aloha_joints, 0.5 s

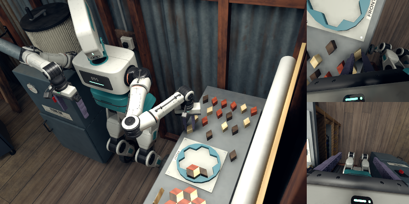R joints 134 3 -95 77 -47 97 -106, 370 42 1174, 0 0 -100, 0 -100 0, 128. L joints 88 17 89 137 -90 -92 50, 78 500 913, 0 0 -100, 41 -91 0, 30. Torso joints 344. Base. Camera 877 923 2073, -55 -43 -71, -47 87 -16
[1.539, 0.303, 1.557, 2.396, -1.564, -1.611, 0.866, 0.23, 2.332, 0.059, -1.666, 1.345, -0.819, 1.695, -1.843, 1.00, 0.344, 0.000, 0.000, 0.000]

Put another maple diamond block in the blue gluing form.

[1.586, 0.276, 1.382, 2.264, -1.703, -1.699, 1.026, 0.16, 2.332, 0.057, -1.666, 1.343, -0.820, 1.696, -1.844, 1.00, 0.344, 0.000, 0.000, 0.000]
